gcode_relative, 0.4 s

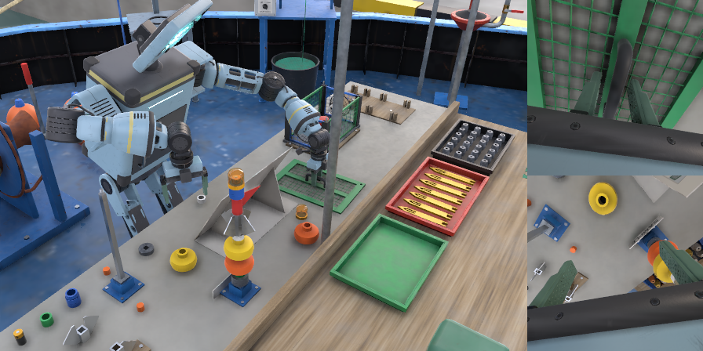R 470 -263 348, 0 1 -100, 56 83 1, 110. L 543 434 25, 0 0 -100, -3 100 0, 36. Base. Camera 1396 -1135 1300, -48 66 -58, 81 58 0

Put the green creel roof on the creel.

T2 G91 G1 X0.0 Y0.0 Z0.0 A0.0 B0.0 C0.0 S0.1
